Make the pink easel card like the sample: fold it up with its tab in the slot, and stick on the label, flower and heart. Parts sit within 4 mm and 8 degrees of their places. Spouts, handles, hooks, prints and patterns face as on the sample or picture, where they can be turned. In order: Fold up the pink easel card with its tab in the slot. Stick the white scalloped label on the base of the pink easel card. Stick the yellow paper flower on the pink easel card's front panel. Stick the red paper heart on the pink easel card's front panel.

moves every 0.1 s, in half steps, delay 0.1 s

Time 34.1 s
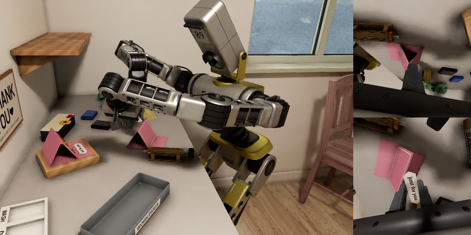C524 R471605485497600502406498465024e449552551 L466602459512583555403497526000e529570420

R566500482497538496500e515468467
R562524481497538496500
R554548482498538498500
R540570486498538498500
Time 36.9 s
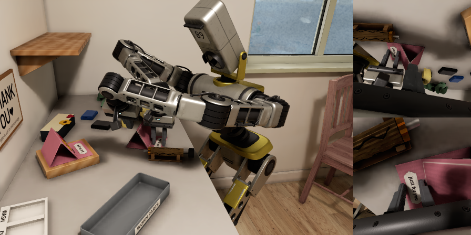C524 R490630480500600500402500518028e450552535 L466602459512583555403497526000e529570420

R499488510
R500492516500500500472
R500498512
R499502504
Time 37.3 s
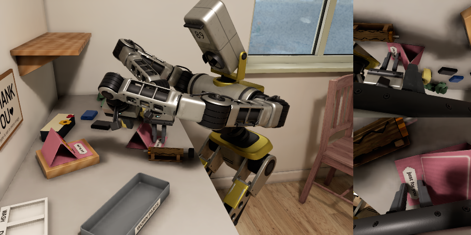C524 R490629482501600500402500518000e450551538 L466602459512583555403497526000e529570420

R500508502
R500512500
R500510500
R500506500
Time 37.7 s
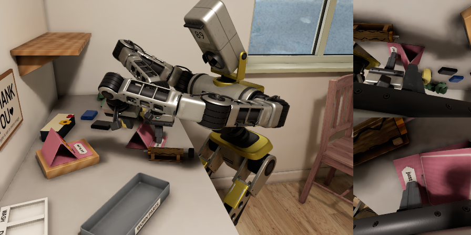C524 R489630482500600500402500518000e449552537 L466602459512583555403497526000e529570420

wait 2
R500496500
R500484500
R496458503498498500500
R491432507498498502540
